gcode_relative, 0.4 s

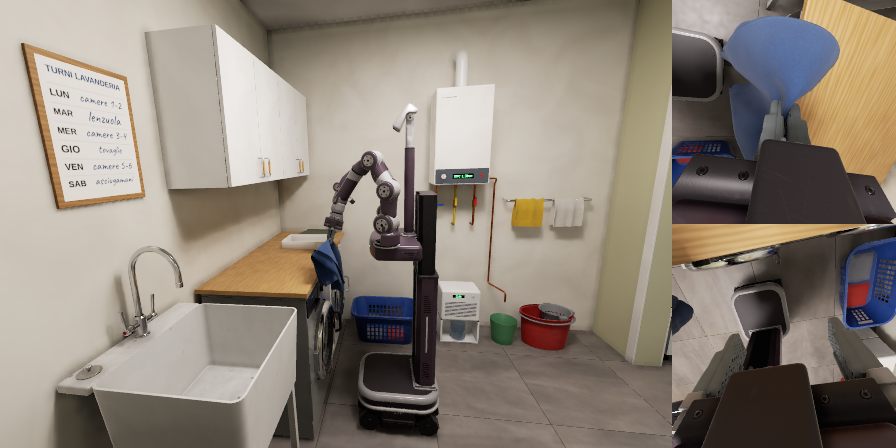R 352 -228 1124, 1 0 -100, 1 -100 0, 94. L 358 122 1088, 26 18 -95, 96 0 26, 7. Base. Camera 70 1630 1484, 16 -97 -19, -99 -16 -3

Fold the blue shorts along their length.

T2 G91 G1 X9.8 Y-0.6 Z-46.3 A-0.1 B4.0 C-0.1 S4.7
